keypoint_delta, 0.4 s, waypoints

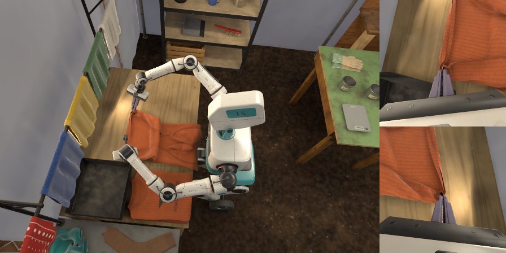R -289 1458 869, -29 93 -24, -90 -18 39, 4. L -311 1458 533, -22 94 26, 95 15 27, 4. Base. Camera 2304, 5 89 45, 100 -6 0

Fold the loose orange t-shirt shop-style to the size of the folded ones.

R498500499496499498504501497 L498500501496499501505501502
